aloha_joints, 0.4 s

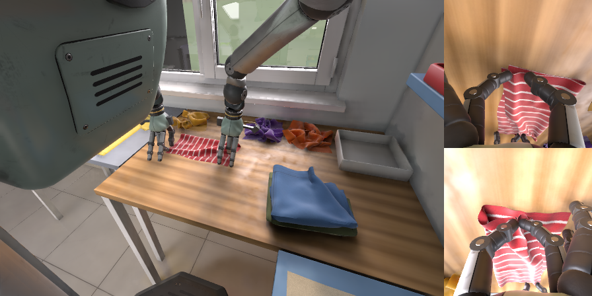R joints 85 16 -125 84 -48 0 -24, 522 -77 20, 1 9 -100, -100 -6 -2, 0, tips 0 -8 146, 23 78 145, 0 8 147, -23 77 145. L joints 84 34 -125 97 -47 -7 -26, 479 177 20, 1 -10 -99, 100 5 0, 17, tips 0 18 145, 23 -102 129, 0 -16 146, -23 -103 129. Torso joints 794. Base. Camera -86 -279 482, 76 30 -58, 33 -94 -5
[1.474, 0.591, -2.177, 1.694, -0.823, -0.117, -0.459, 0.13, 0.000, 0.018, 0.145, 0.023, -0.102, 0.129, 0.000, -0.016, 0.146, -0.023, -0.103, 0.129, 1.476, 0.278, -2.178, 1.458, -0.841, -0.005, -0.427, 0.00, 0.000, -0.008, 0.146, 0.023, 0.078, 0.145, 0.000, 0.008, 0.147, -0.023, 0.077, 0.145, 0.794, 0.000, 0.000, 0.000]

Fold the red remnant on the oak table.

[1.474, 0.591, -2.177, 1.695, -0.824, -0.118, -0.459, 0.13, 0.000, 0.019, 0.146, 0.023, -0.102, 0.129, 0.000, -0.016, 0.147, -0.023, -0.103, 0.129, 1.494, 0.294, -2.169, 1.506, -0.856, -0.017, -0.406, 0.00, 0.000, 0.025, 0.124, 0.023, 0.078, 0.145, 0.000, -0.037, 0.112, -0.023, 0.077, 0.145, 0.794, 0.000, 0.000, 0.000]
